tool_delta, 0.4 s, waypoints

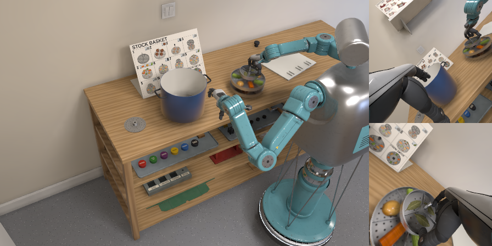R 429 1164 1605, -1 100 2, -35 -2 94, 40, tips 15 8 114, 15 83 114, 6 43 74. L 177 1036 1159, -11 94 32, 31 34 -89, 96, tips 15 12 123, 21 -106 124, 4 -106 125. Base. Camera 2128, 2 70 71, 100 -3 0

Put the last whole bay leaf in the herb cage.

R499507499500500500498t500502499i500500500m500500500 L500500500 B500500500
